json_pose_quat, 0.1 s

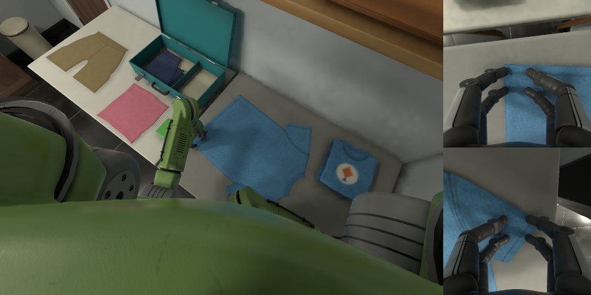R 128 -48 796, 0 0 -100, -85 53 0, 26, tips 18 -21 147, 18 21 147, -18 21 147, -18 -21 147. L 385 194 796, 0 0 -100, 84 -54 0, 26, tips 18 21 146, 18 -21 147, -18 -21 147, -18 21 146. Base. Camera 83 10 1570, 35 7 -94, 20 -98 0
{"right": {"position": [0.128, -0.048, 0.796], "rotation": [0.001, -0.483, 0.876, 0.002], "gripper": 0.026, "thumb": [0.018, -0.021, 0.147], "index": [0.018, 0.021, 0.147], "middle": [-0.018, 0.021, 0.147], "ring": [-0.018, -0.021, 0.147]}, "left": {"position": [0.385, 0.194, 0.796], "rotation": [0.000, -0.876, -0.482, -0.002], "gripper": 0.026, "thumb": [0.018, 0.021, 0.146], "index": [0.018, -0.021, 0.147], "middle": [-0.018, -0.021, 0.147], "ring": [-0.018, 0.021, 0.146]}, "base": [0.000, 0.000, 0.000]}

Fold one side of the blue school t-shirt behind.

{"right": {"position": [0.128, -0.049, 0.794], "rotation": [-0.001, -0.483, 0.876, 0.001], "gripper": 0.021, "thumb": [0.018, -0.016, 0.147], "index": [0.018, 0.016, 0.147], "middle": [-0.018, 0.016, 0.147], "ring": [-0.018, -0.016, 0.147]}, "left": {"position": [0.384, 0.194, 0.792], "rotation": [0.001, -0.876, -0.482, 0.000], "gripper": 0.021, "thumb": [0.018, 0.017, 0.146], "index": [0.018, -0.016, 0.147], "middle": [-0.018, -0.016, 0.147], "ring": [-0.018, 0.017, 0.146]}}
